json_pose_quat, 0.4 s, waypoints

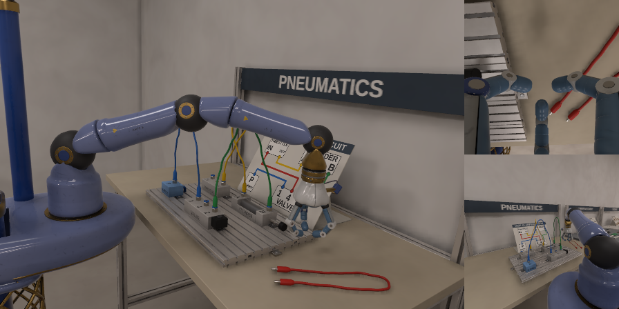R 546 -413 65, 0 0 -100, -56 -83 0, 29, tips 0 -22 133, 20 11 133, -19 11 132. Base. Camera -83 -972 461, 55 81 -23, 83 -55 6
{"arm": {"position": [0.546, -0.413, 0.065], "rotation": [0.002, 0.957, -0.291, 0.000], "gripper": 0.029, "thumb": [0.000, -0.022, 0.133], "index": [0.020, 0.011, 0.133], "middle": [-0.019, 0.011, 0.132]}, "base": [0.000, 0.000, 0.000]}

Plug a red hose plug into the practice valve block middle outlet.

{"arm": {"thumb": [0.000, -0.023, 0.133], "index": [0.020, 0.011, 0.132], "middle": [-0.019, 0.011, 0.133]}, "base": [-0.016, -0.005, -0.002]}
